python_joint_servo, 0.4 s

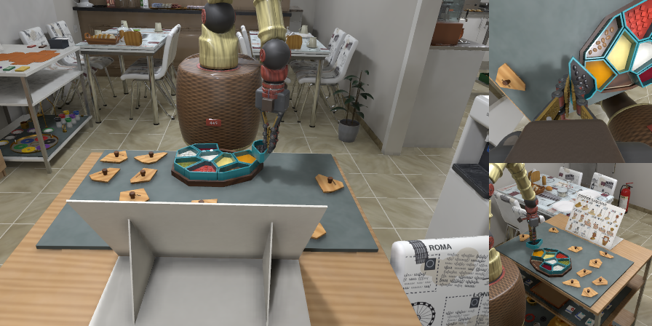R joints -25 18 37 96 1 29 44, 498 222 115, -1 0 -100, -34 -94 0, 3. Torso joints 301. Base. Camera 1496 195 599, -87 -4 -48, -7 100 3
arm.servo_j([-0.438, 0.314, 0.654, 1.669, 0.015, 0.503, 0.775])
arm.gripper.move(0.003)
torso.move(0.301)
base.move(0.000, 0.000, 0.000)

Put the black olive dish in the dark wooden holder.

arm.servo_j([-0.377, 0.195, 0.709, 1.823, -0.011, 0.418, -0.047])
arm.gripper.move(0.000)
